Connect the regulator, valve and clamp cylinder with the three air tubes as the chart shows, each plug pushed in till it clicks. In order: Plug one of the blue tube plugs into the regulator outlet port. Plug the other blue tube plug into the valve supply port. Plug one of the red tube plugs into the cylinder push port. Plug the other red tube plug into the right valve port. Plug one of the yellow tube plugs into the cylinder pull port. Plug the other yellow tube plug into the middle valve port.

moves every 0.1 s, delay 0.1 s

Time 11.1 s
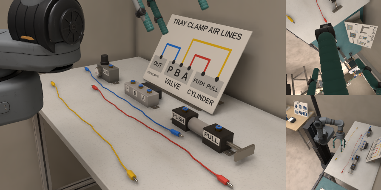C524 R519536422541584465568498573128e463458397

hold
R500502500
R500509500e500509500
R500517500e500518500
R500523500e500522500
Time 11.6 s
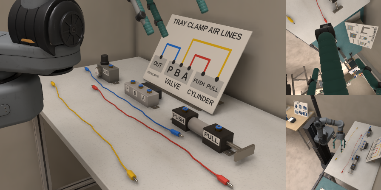C524 R519539422541584465568498573128e463459398

R500527500e501521501
R500524500e500520501
R500521500e500520500
R500518500e500520499
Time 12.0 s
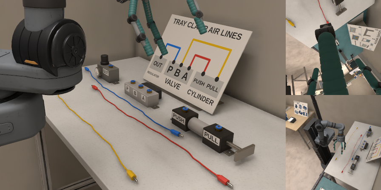C524 R519549422541584465568498573128e463468398

R500520500e500520500
R500519500e500520500
R500514500e499520498
Re499513498
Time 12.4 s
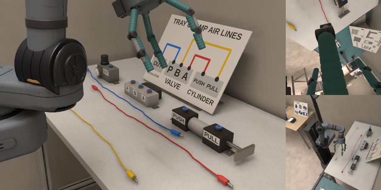C524 R519557422541584465568498573128e463477398

hold
hold
hold
hold
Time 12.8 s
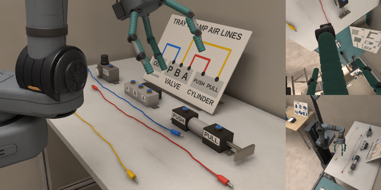C524 R519558422541584465568498573128e463480397

R500501500504509496460
R500500500509519492460
R500500500513527488460
R500500500516533486460
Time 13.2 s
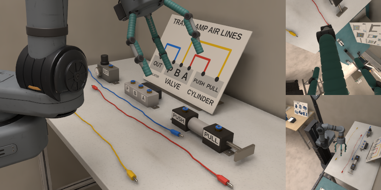C524 R519558422541584465583482553115e463480397

R500500500517535485460
R500500500517536485460
R500500500517536485460
R499501501516533486460
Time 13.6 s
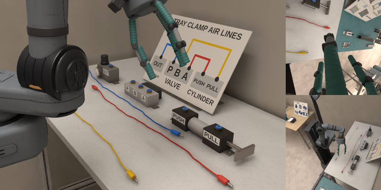C524 R519558422540584465591458504083e463480398

R497502506511522492460
R494502513506509499460
R490504524505504504467
R485507534506504505500
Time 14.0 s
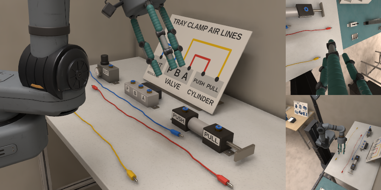C524 R516559427536587467584454471043e464480401

R481509542507505505500
R479509545507505505500
R479509546507505505500
R479509545507504505500
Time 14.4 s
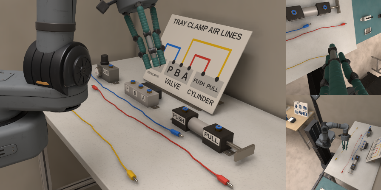C524 R507563446527592473584464461028e466481413

R479509546508504505500
R479509546508505505500
R479509546508505505500
R479510546508505505500
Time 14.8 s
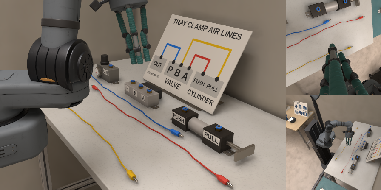C524 R498566463519596480584473452028e467483422

R479510546508505505500
R479510545508505505500
R480510546508504505500e502510524
R480510546508504505500
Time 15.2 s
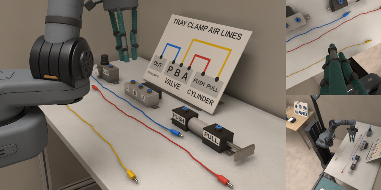C524 R488570483511599488581485444028e468485434

R480510545508505505500
R479510546508505505500
R479511546508504505500
R480511546508504505500
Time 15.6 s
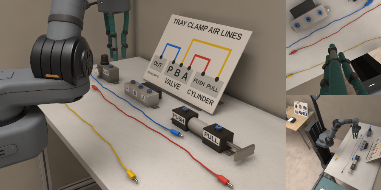C524 R479575502502600497578497437028e467490446

R481511545508505505500
R481511545509505505500
R480512545509505505500
R480512545508505505500
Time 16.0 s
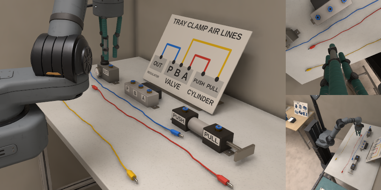C524 R468581524494599509572511431028e465496460

R480512546508505505500
R481512546508505505500
R481513546509505505500e497520521
R481513545509505505500
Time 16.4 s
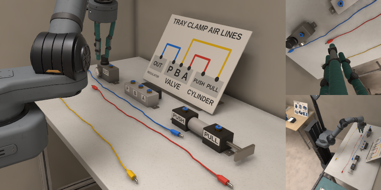C524 R458586544487597519565523427028e463504471

R481513545508505505500
R482514546508505505500
R482515546509505505500
R482515545509505504500
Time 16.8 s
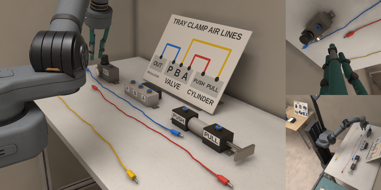C524 R449592563481593530557535426028e460514482

R483516544509505504500
R482517545509505505500
R483519545508506505500
R484520544508506505500
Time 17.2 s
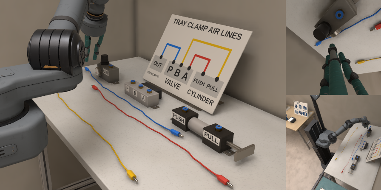C524 R441600581477588541548547426028e456525493

R486522543509505505500
R488523540509505504500
R492523533508506504500
R495521524508505505500
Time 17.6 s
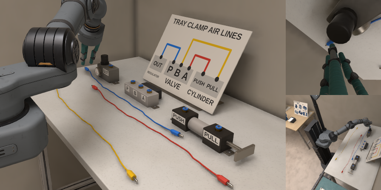C524 R434610598474582551538557427028e451539502

R500515515508504504500e504523499
R503510508506503502500e504516496
R503505503503502501500e503508496
Re502505497
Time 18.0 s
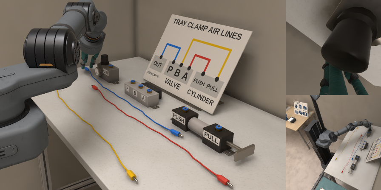C524 R434615602473577558532564430028e453546501

hold
hold
R502502501499498499500
R501503501498496499500
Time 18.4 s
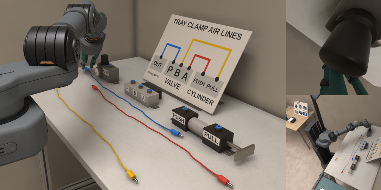C524 R434615602473577558532564430028e453547501

R500506502498496499500
R499507503
R498506503499499500500
R498504503
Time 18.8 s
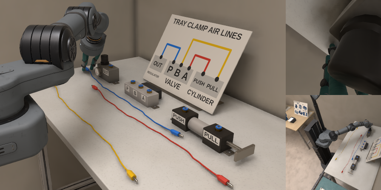C524 R434617603471578555536562430028e452549504

R499504502
R500504501
hold
hold
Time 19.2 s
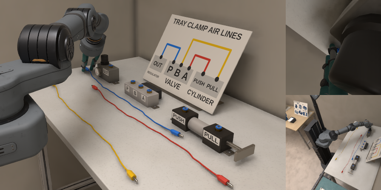C524 R434618603471579555536562430028e451550505

R500503500500500500472
hold
hold
R500502501
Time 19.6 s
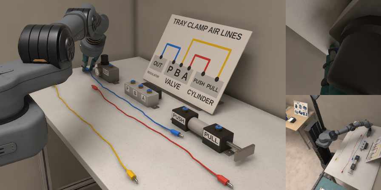C524 R434619603471579555536562430019e451550505

R500501501
hold
hold
hold
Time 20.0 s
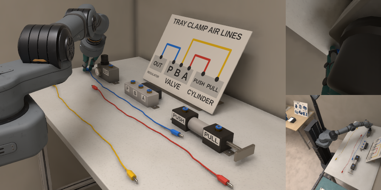C524 R434619603471579555536562430016e451551505

hold
hold
hold
hold
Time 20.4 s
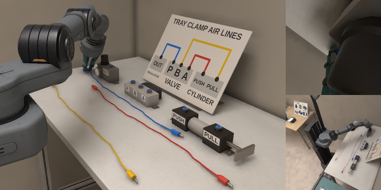C524 R434619603471579555536562430016e451551505

hold
hold
hold
hold
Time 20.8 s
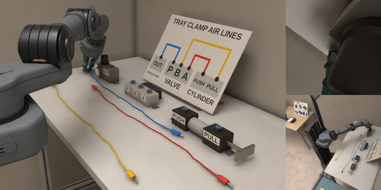C524 R434619603471579555536562430016e451551505

hold
hold
hold
hold
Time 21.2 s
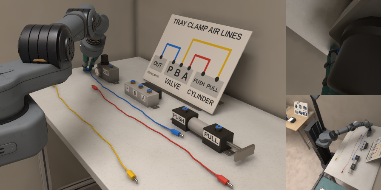C524 R434619603471578555536562430016e451551505

hold
hold
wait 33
R500500500500500499500
R500498500499498496500
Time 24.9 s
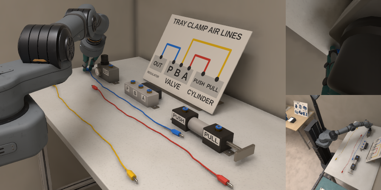C524 R434619604471578555536562430016e451551505

R499494500499495493500
R497488500499491490500
R496482498498489487500
R494479496497488485500
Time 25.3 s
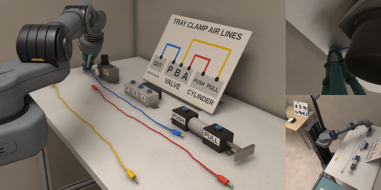C524 R433616603474581552547558433016e449548507

R493478494497488485500
R493479492498488485500
R495479489498487485500
R495480487498487485500
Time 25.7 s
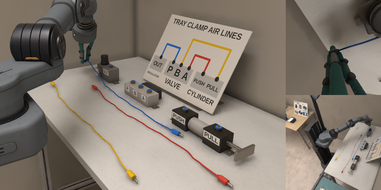C524 R431606600485588546572541444016e440536507

R495481485497488485500
R496483484497488484500
R498485482497488485500
R501486481497488485500
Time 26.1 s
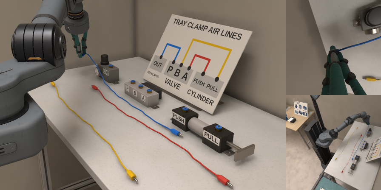C524 R429599595496590543587524457016e436529505

R503487480497488485500
R504488479497487485500
R506490479497487485500
R508491480497488486500
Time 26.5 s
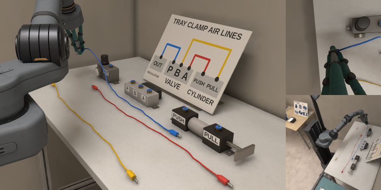C524 R431593587509591541597502474016e434520499

R510492480498488486500
R512494481498488485500
R513495481497488485500
R515496482497488485500
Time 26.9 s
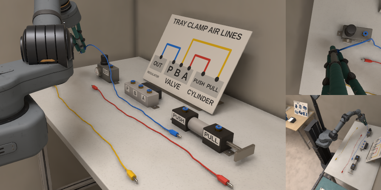C524 R435590578521588542598480493016e433512491

R517497483497488485500
R519497485498488485500
R520498487498488485500
R520500489497488486500e506500488
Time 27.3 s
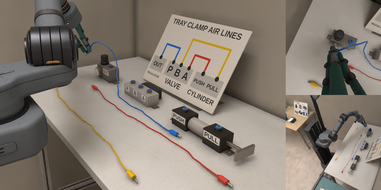C524 R444588571534582546589456513016e435507483

R521502491497488486500e506501490
R523503495498488485500
R523504498498488485500
R522508500498488485500
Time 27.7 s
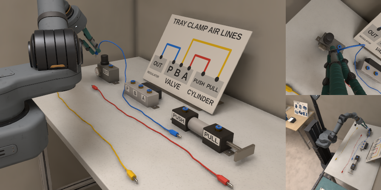C524 R452588568541576550575441528016e437508480

R521510502498488485500
R516511503498488485500
R511510504498488486500
R506508502499490489500
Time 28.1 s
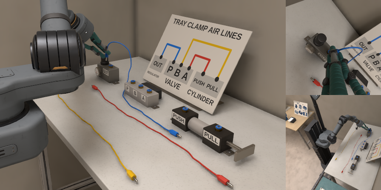C524 R462593569549566557551426543016e440512480

R504506501499493492500
R501503500
R500501500500499499500
hold
